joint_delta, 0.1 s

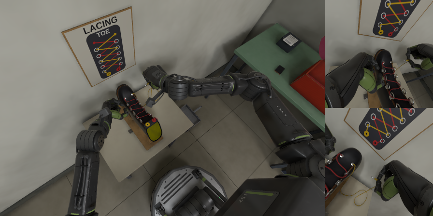R joints 80 29 -81 93 30 -74 65, 632 -105 188, 29 -11 -95, 96 5 29, 0, tips 18 36 106, 19 52 107, 7 44 64, -10 42 57, -22 41 52. L joints 56 33 -52 86 74 -48 58, 596 46 170, -9 -81 -58, -99 1 15, 5, tips 18 -32 107, 18 -62 108, 6 -43 74, -10 -40 66, -22 -39 59. Torso joints 234. Base. Camera 314 154 800, 27 -34 -90, -62 -78 11

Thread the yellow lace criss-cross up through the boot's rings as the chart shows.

R508449498470493476516501t500503499i501496498m500500500r500500500l500500500 L500500500500500500500499t500500500i500500500m501500500r500500501l500500500
